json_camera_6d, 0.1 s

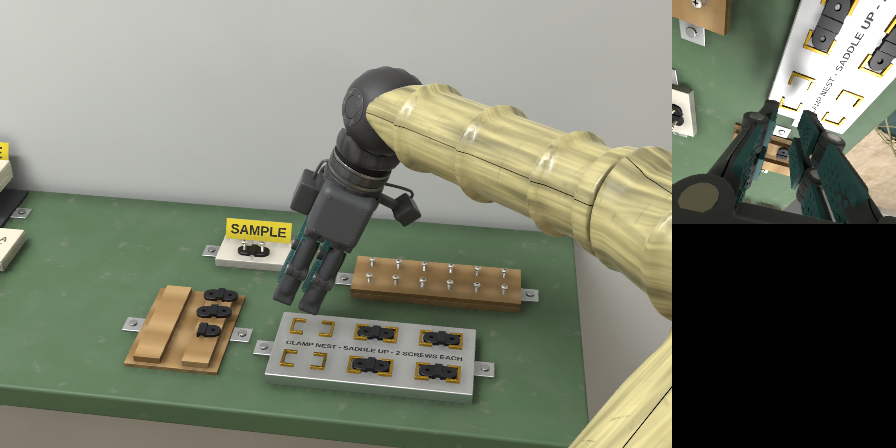R -37 66 1125, -38 77 52, -9 53 -84, 23. Camera 1533, 0 -84 -54
{"arm": {"position": [-0.037, 0.066, 1.125], "rotation": [0.922, 0.365, 0.128, -0.092, 0.528, -0.844], "gripper": 0.023}}

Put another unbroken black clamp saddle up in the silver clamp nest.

{"arm": {"position": [-0.097, 0.059, 1.135], "rotation": [0.925, 0.343, 0.162, -0.049, 0.530, -0.847], "gripper": 0.023}}
